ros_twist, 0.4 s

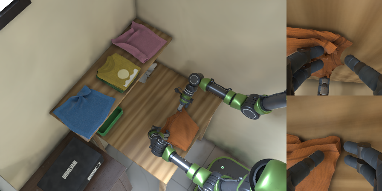R 562 -142 832, 0 14 -99, -6 -99 -14, 28, tips 0 -23 145, 12 22 146, -12 22 147. L 579 54 831, 0 -61 -79, 100 0 0, 30, tips 0 24 146, 12 -23 147, -12 -23 147. Base. Camera 282 552 2493, 29 -34 -90, -81 -58 -4

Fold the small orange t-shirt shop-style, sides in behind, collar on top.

right_twist: {linear: {x: -0.013, y: 0.036, z: 0.022}, angular: {x: -0.09, y: 0.00, z: 0.06}}
right_gripper: {position: 0.028}
right_thumb: {thumb_x: 0.000, thumb_y: 0.000, thumb_z: 0.000}
right_index: {index_x: 0.000, index_y: 0.000, index_z: 0.000}
right_middle: {middle_x: 0.000, middle_y: 0.000, middle_z: 0.000}
left_twist: {linear: {x: 0.000, y: 0.000, z: 0.000}, angular: {x: 0.00, y: 0.00, z: 0.00}}
left_gripper: {position: 0.030}
left_thumb: {thumb_x: 0.000, thumb_y: 0.000, thumb_z: 0.000}
left_index: {index_x: 0.000, index_y: 0.002, index_z: -0.003}
left_middle: {middle_x: 0.000, middle_y: 0.000, middle_z: 0.000}
cmd_vel: {linear: {x: 0.000, y: 0.000}, angular: {z: 0.000}}
